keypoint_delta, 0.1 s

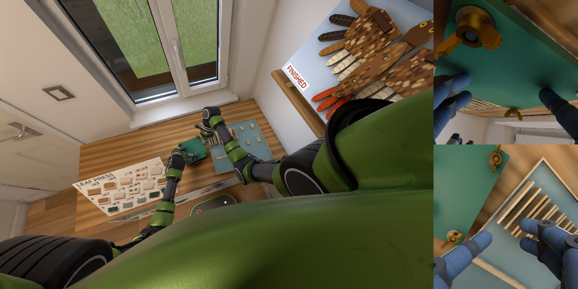R -55 841 447, 2 98 17, 45 -16 88, 29, tips 0 -24 145, 12 23 147, -12 22 146. L -179 902 378, 39 78 49, -83 8 55, 74, tips 0 46 145, 12 -46 146, -12 -44 146. Base. Head -20 64. Camera 1771, 0 90 43, 100 0 0

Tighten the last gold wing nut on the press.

R520510483493500524463484539t500500500i500500499m500500500 L501509500494502500502501495t500501500i500501501m500499500 B500500500 E500500
